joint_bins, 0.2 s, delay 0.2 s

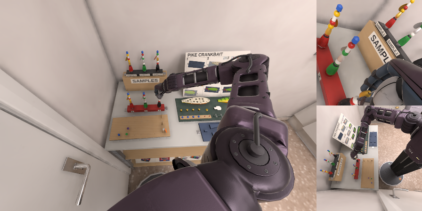R joints 82 69 -113 106 39 -39 66, 488 -304 130, 0 0 -100, 100 1 0, 7, tips 13 29 105, 20 48 105, 6 48 105, -9 35 51, -18 33 46. Torso joints 808. Base. Head -34 54. Camera 111 -44 669, 49 -33 -81, -56 -83 0

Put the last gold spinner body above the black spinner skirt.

130 129 128 129 130 127 126 52 128 124 128 128 132 128 128 132 128 128 128 128 128 128 128 128 128 128 128 128 128
